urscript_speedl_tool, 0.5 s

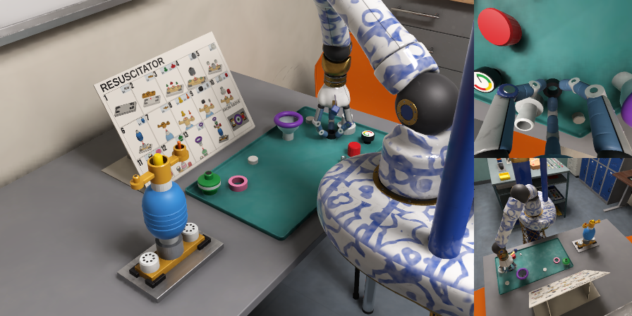R 237 809 1352, 0 100 0, -81 0 59, 26, tips 0 -21 146, 17 10 146, -19 10 145. Base. Camera 833, -2 55 83, 100 3 0

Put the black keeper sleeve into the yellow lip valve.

speedl(in_tool([0.020, 0.000, -0.117, 0.00, 0.00, 0.00]), a=5)
rq_move(237)
set_thumb([0.000, 0.006, -0.003])
set_index([-0.005, -0.001, -0.004])
set_middle([0.007, -0.004, -0.004])
set_base([0.000, 0.000, 0.000])
